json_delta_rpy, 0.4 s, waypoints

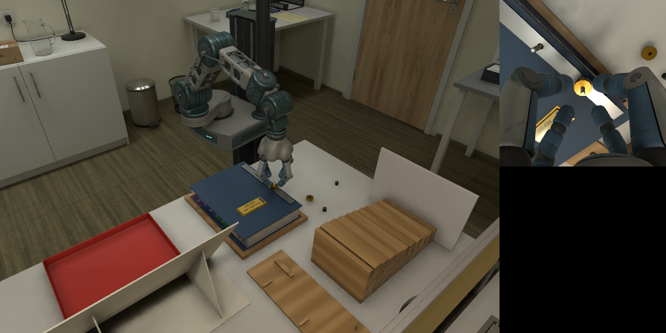R 231 511 866, 0 0 -100, 10 100 0, 40, tips 0 -29 157, 30 0 157, 0 30 157, -29 0 157. Base. Camera 929 1134 1597, -55 -59 -59, -72 69 -1

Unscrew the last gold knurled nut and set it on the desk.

{"arm": {"position": {"x": -0.5, "y": 0.0, "z": -29.9}, "thumb": {"thumb_x": 0.0, "thumb_y": 0.0, "thumb_z": 0.4}, "index": {"index_x": 0.5, "index_y": 0.0, "index_z": 0.0}, "middle": {"middle_x": 0.0, "middle_y": 0.4, "middle_z": 0.1}, "ring": {"ring_x": -0.1, "ring_y": 0.0, "ring_z": -0.1}}, "base": {"forward": 0.1, "left": 0.0, "turn_left": 0.0}}
